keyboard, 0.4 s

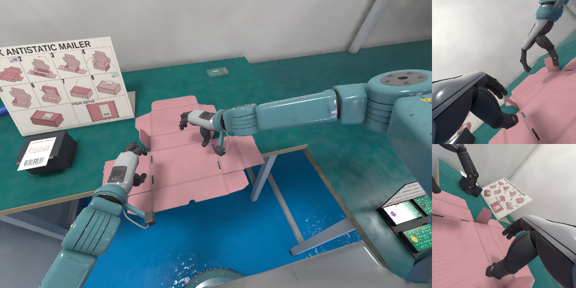R -74 463 405, -29 94 18, -76 -34 55, 77, tips 15 1 125, 21 93 126, 4 93 125. L -210 451 282, 0 81 59, 6 59 -81, 49, tips 15 -15 124, 21 -79 126, 4 -80 125. Base. Head -14 52. Camera 547, 0 78 62, 100 0 0

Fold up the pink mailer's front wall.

R> f14 s13 q14 l6 z3 L> d29 f14 s40 i3 e2 j6
